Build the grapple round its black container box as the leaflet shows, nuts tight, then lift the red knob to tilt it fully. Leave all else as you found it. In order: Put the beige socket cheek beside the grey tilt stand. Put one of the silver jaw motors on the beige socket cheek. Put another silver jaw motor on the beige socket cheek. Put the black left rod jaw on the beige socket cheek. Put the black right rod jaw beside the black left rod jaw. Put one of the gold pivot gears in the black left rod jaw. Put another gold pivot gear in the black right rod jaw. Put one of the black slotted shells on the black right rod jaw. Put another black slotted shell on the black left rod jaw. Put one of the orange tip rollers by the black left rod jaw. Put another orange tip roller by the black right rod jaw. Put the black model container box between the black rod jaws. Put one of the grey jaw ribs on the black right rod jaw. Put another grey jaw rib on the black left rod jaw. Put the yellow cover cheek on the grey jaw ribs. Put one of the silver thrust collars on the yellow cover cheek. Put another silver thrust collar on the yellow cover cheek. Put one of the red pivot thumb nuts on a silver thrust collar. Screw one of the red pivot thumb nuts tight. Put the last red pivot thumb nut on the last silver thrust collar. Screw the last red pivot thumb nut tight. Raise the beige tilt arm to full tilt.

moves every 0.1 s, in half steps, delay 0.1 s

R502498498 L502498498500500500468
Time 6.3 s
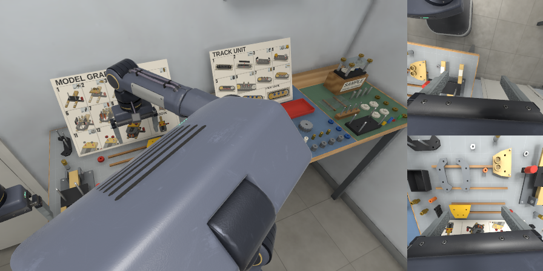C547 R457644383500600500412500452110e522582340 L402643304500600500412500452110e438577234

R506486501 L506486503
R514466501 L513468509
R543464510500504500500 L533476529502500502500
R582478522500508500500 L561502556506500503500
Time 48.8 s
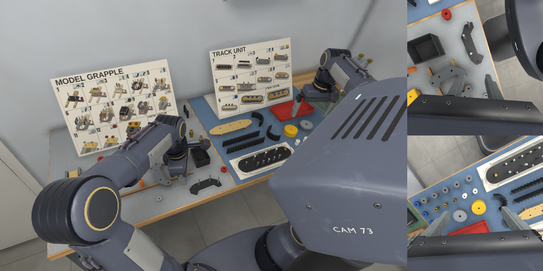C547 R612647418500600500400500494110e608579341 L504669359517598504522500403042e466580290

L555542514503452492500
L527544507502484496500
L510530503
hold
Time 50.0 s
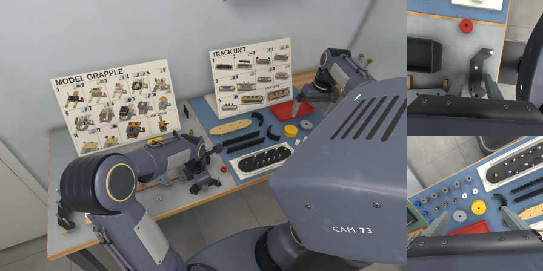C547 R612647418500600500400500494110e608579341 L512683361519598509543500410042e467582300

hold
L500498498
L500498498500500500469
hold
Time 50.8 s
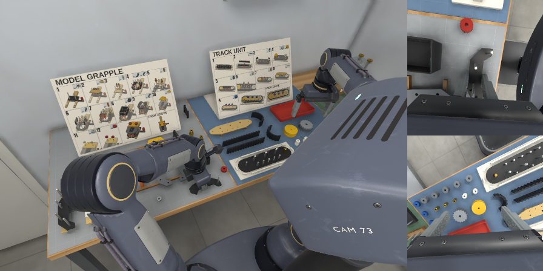C547 R612647418500600500400500494110e608579341 L511680361519598509542500409027e467582298

L461452486500520500500
L434456479500536500500
L412460471500546500500
L399460466500552500500
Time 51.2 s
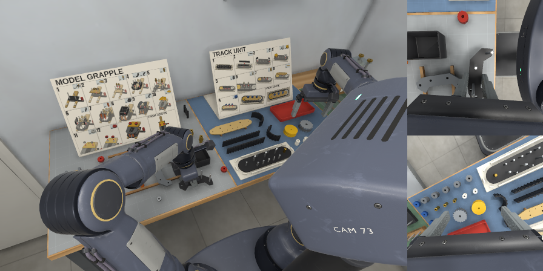C547 R612647418500600500400500494110e608579341 L498671357520598505520500402027e463580287

L395464465500554500500
L391464465500556500500
L391462465498556500500
L393462465498554502500
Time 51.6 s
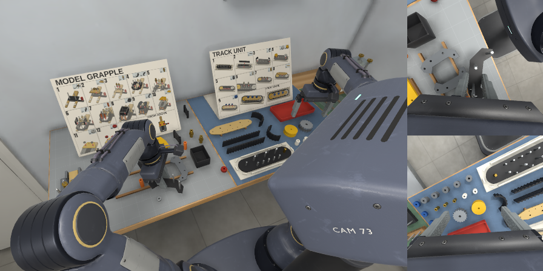C547 R612647418500600500400500494110e608579341 L475663350521598496479501402027e461580278

L389462465500556502500
L389462465500554502500
L391464465500554502500
L391464465500554502500
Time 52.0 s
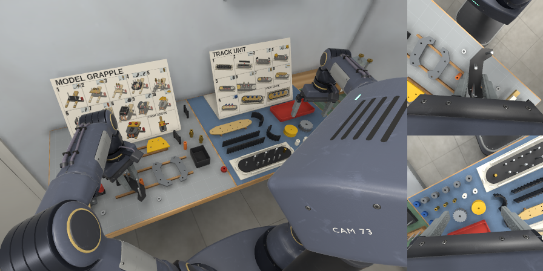C547 R612647418500600500400500494110e608579341 L451655342517598489441501419027e460580275

L389464465498554502500
L391466467498554502500e475512508
L400474470500552502500e473514507
L418490476500544502500
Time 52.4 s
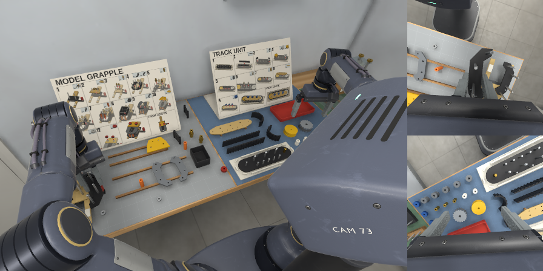C547 R612647418500600500400500494110e608579341 L428648335511598483414501449027e456583275

L447514485500528502500
L475532491
L492526495
L498510498500500500500
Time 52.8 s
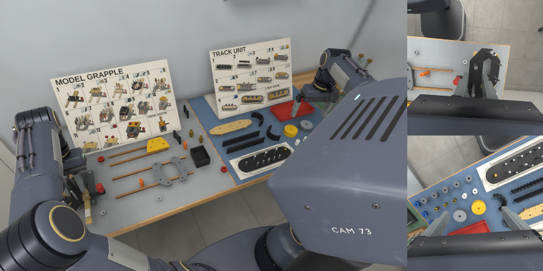C547 R612647418500600500400500494110e608579341 L420652333508598481408500460027e453584276

hold
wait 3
L502498498
L504498500
hold
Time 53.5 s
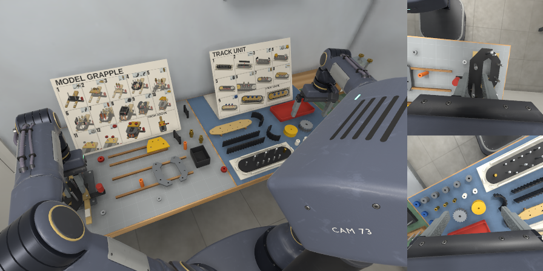C547 R612647418500600500400500494110e608579341 L420652333508598481408500460027e453584276

L500498498
hold
hold
L500502498
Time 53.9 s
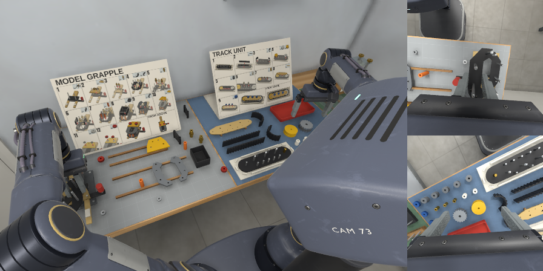C547 R612647418500600500400500494110e608579341 L420652333508598481408500460027e453584276

L500504498
L500510498
L500512498
hold
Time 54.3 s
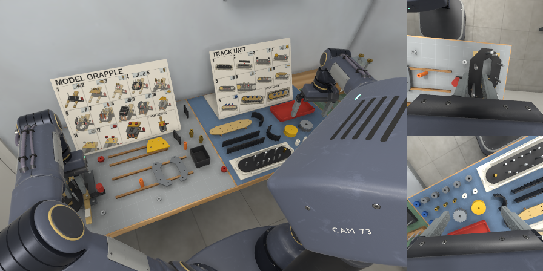C547 R612647418500600500400500494110e608579341 L420654333508598481408500460027e453584276

L500500498
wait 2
L500518498
L500536498
L500544498
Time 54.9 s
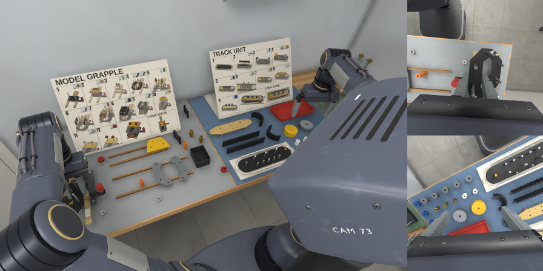C547 R612647418500600500400500494110e608579341 L420658333508598481408500460027e452585277

L500546498
L500544498
L500540498
L500530498
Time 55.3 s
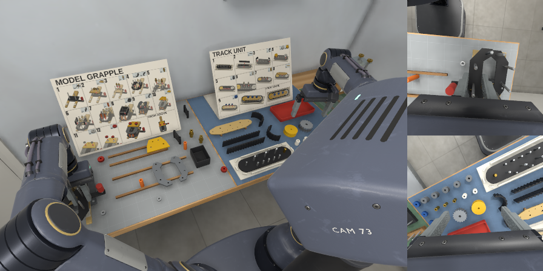C547 R612647418500600500400500494110e608579341 L420668333508598481408500460027e450586278

L500520498
hold
L500502498
hold
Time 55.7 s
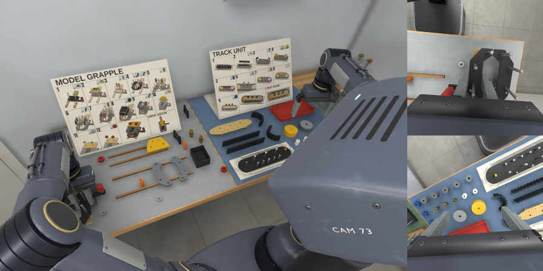C547 R612647418500600500400500494110e608579341 L420671333508598481408500460027e449587279

hold
L500502498500500500510
L500502498500500500507
hold
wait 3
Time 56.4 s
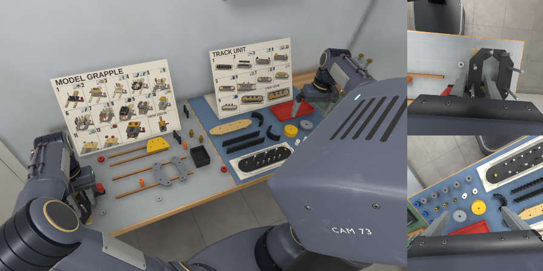C547 R612647418500600500400500494110e608579341 L420672333508598481408500460034e449587279

L502482498
L502456498
L502432498
L500420500
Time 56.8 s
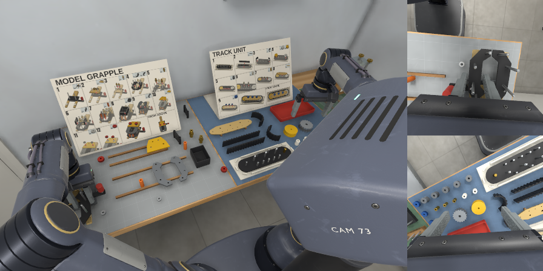C547 R612647418500600500400500494110e608579341 L420663333508598481408500460034e452585277

L517426514502502500494
L545446537504506500500
L569472557504512500500
L583496571504514502500
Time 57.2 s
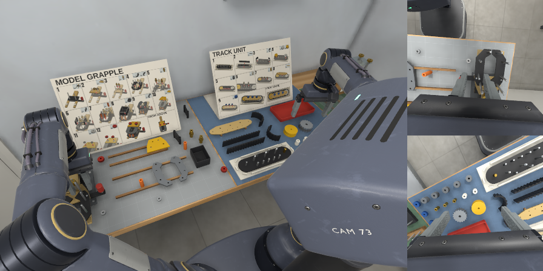C547 R612647418500600500400500494110e608579341 L426651339507598483407500463034e454584279

L591512577506514503500
L591516579506516501500e489512547
L591516579506516501500e490516555
L591516577508514501500e498518562
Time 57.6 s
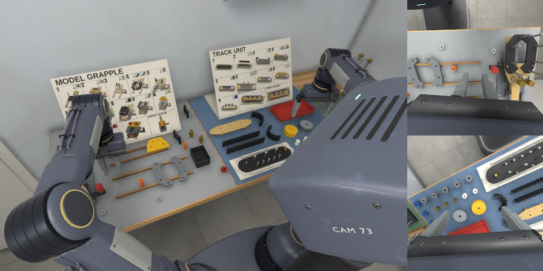C547 R612647418500600500400500494110e608579341 L449654359503599486403500476028e453586289

L593514580508516501500
L593514580508516501500
L593514580506516501500
L591514579506516501500
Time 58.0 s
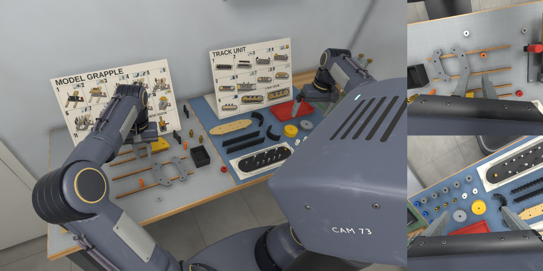C547 R612647418500600500400500494110e608579340 L466657374501599490401500486028e455590305

L594516582508516499500
L593516580508514499500
L591514577508514501500
L591516579508516501500
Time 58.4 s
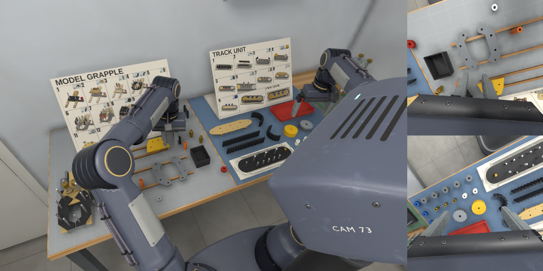C547 R612647418500600500400500494110e608579340 L487661392500600494400500498028e465597323

L591516579508516499500e557546578
L587518577508516499500
L568526561506514499500
L539536532
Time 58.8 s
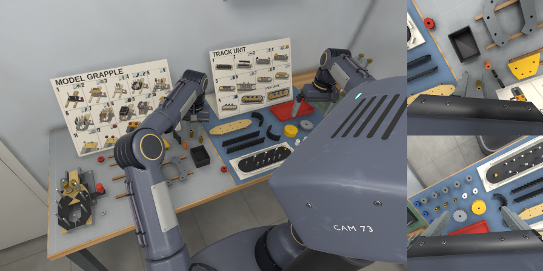C547 R612647418500600500400500494110e608579340 L507665410500600499401500510028e478607339

L513534513
L502516502502500500500
hold
hold
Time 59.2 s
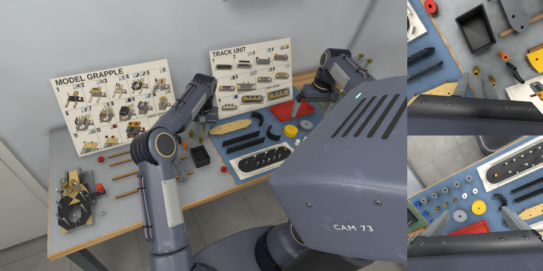C547 R612647418500600500400500494110e608579340 L510671413500600500401500512028e480609341

hold
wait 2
L496498496
hold
hold
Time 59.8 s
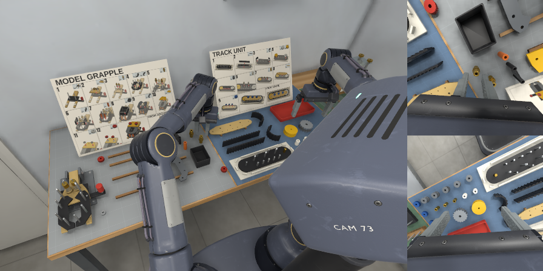C547 R612647418500600500400500494110e608579340 L510670413500600500401500512028e479609340

hold
L496512498
L494526495
L494530495
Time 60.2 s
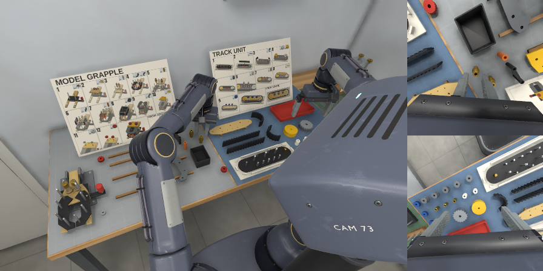C547 R612647418500600500400500494110e608579340 L509673413500600500401500512028e478609341

L498522498502500500472
L500512498
L498502498500500500500
hold
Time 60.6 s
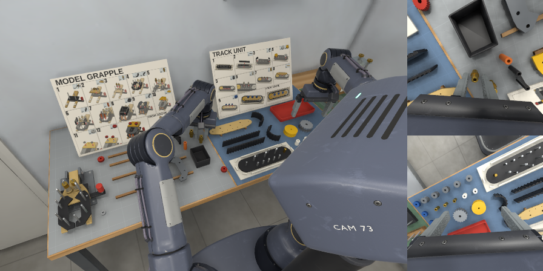C547 R612647418500600500400500494110e608579340 L509677413500600500401500512018e478610341

hold
hold
L500496498
L500474498
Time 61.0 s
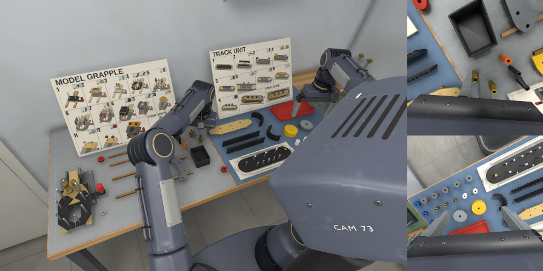C547 R612647418500600500400500494110e608579340 L509676413500600500401500512012e478610341

L496450496
L483434484500498500500
L463428472500494500500
L436444453500486500500e450464453
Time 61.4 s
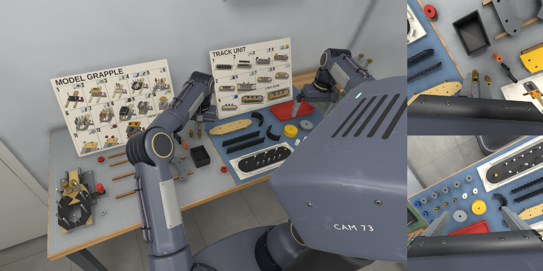C547 R612647418500600500400500494110e608579340 L505664410500600500400500510012e477605336

L414464439500480500500
L404474432500480500500
L404474430500480500500
L404476430498480500500
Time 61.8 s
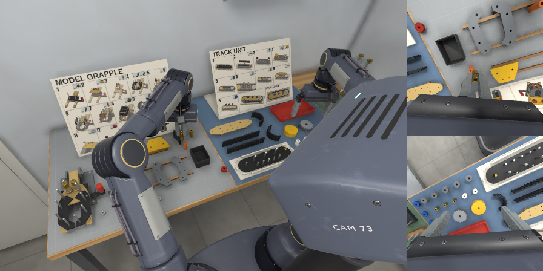C547 R612647418500600500400500494110e608579340 L483656394500600501400500493012e463595320

L406476432498480500500
L404476432500480500500
L404476430500480500500
L406476430498480500500e477484429
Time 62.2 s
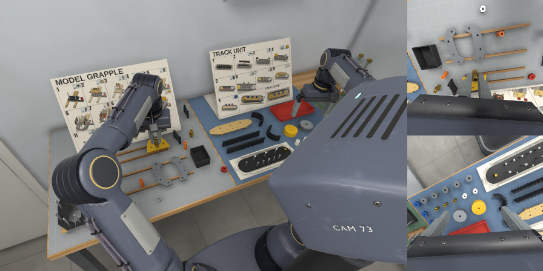C547 R612647418500600500400500494110e608579341 L465652381500600501402500479012e456589303

L404474432498480500500
L404474432500480500500
L404474430500480500500
L406476430500480500500
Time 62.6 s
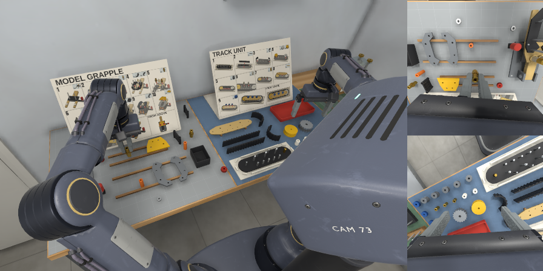C547 R612647418500600500400500494110e608579341 L441646365500600501407501463012e454585288

L406476434500480502500
L404476432498480502500
L406476432498480500500
L408476433500480500500
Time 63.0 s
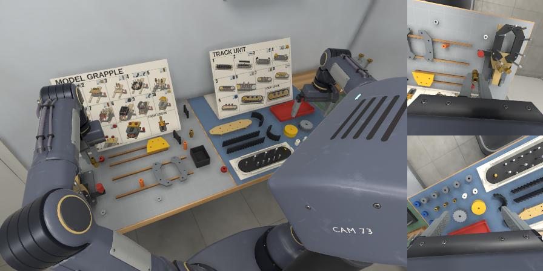C547 R612647418500600500400500494110e608579341 L423642352500600500413500450012e454584280

L410478435500480500500
L416492439500482502500
L431512451500484502500
L457528468
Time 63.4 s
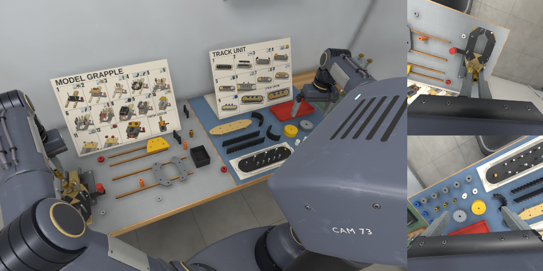C547 R612647418500600500400500494110e608579341 L404640339500600500421500439012e453585277

L483536486
L498524496
hold
hold
